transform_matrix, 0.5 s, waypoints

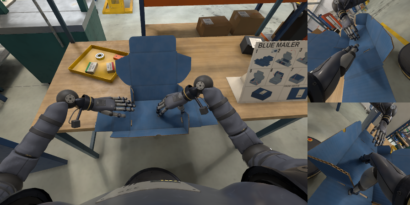R 429 -119 835, 1 3 -100, -1 100 3, 96, tips 15 -12 122, 21 106 124, 4 107 125, -12 107 121, -28 102 104. L 439 158 834, 3 -16 -99, -16 97 -16, 30, tips 56 -104 74, 27 -144 97, 4 -153 102, -18 -145 98, -40 -123 85. Base. Head -5 57. Camera 116 -5 1428, 54 -5 -84, -9 -100 0
right matrix: -1.000 -0.014 0.010 0.429 -0.013 0.999 0.030 -0.119 -0.010 0.029 -1.000 0.835; gripper: 0.096; thumb: 0.015 -0.012 0.122; index: 0.021 0.106 0.124; middle: 0.004 0.107 0.125; ring: -0.012 0.107 0.121; little: -0.028 0.102 0.104
left matrix: -0.987 -0.160 0.030 0.439 -0.163 0.974 -0.160 0.158 -0.003 -0.163 -0.987 0.834; gripper: 0.030; thumb: 0.056 -0.104 0.074; index: 0.027 -0.144 0.097; middle: 0.004 -0.153 0.102; ring: -0.018 -0.145 0.098; little: -0.040 -0.123 0.085
base: 0.000 0.000 0.000
head: -0.087 0.997

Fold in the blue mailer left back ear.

right matrix: -1.000 -0.019 -0.001 0.429 -0.019 0.999 0.037 -0.118 0.000 0.037 -0.999 0.823; gripper: 0.090; thumb: 0.012 -0.007 0.123; middle: 0.003 0.110 0.125; ring: -0.013 0.108 0.121; little: -0.028 0.104 0.102
left matrix: -0.958 -0.285 0.044 0.443 -0.288 0.947 -0.143 0.113 -0.001 -0.150 -0.989 0.851; index: 0.027 -0.143 0.097; middle: 0.005 -0.154 0.101; ring: -0.017 -0.145 0.097; little: -0.040 -0.122 0.085
